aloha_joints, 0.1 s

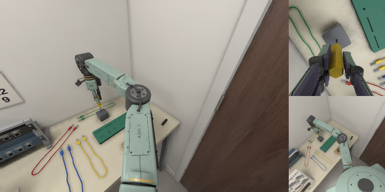R joints 22 103 -81 60 -83 104 -48, 855 95 166, 0 0 -100, -100 4 0, 20. Torso joints 619. Base. Camera 240 -26 567, 79 -25 -57, -30 -95 0
[0.388, 1.791, -1.417, 1.050, -1.457, 1.810, -0.843, 0.17, 0.619, 0.000, 0.000, 0.000]

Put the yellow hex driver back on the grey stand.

[0.390, 1.787, -1.419, 1.054, -1.458, 1.806, -0.842, 0.00, 0.619, 0.000, 0.000, 0.000]
